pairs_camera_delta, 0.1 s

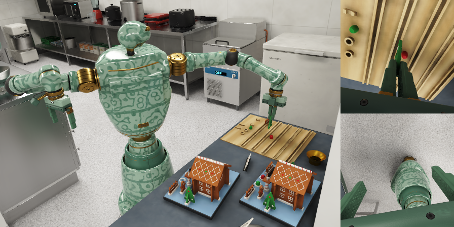R -451 39 1189, 9 88 46, -84 -19 51, 110. L 537 19 1486, -4 93 36, 79 25 -56, 5. Base. Camera 871, -9 -88 -47

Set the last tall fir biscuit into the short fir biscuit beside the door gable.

R: position x=+0 y=+0 z=+0 | L: position x=-30 y=+8 z=-44 rotation rx=+1.8 ry=-8.3 rz=-2.0 grip=+1 | base forward=+0 left=+0 turn_left=+0.0
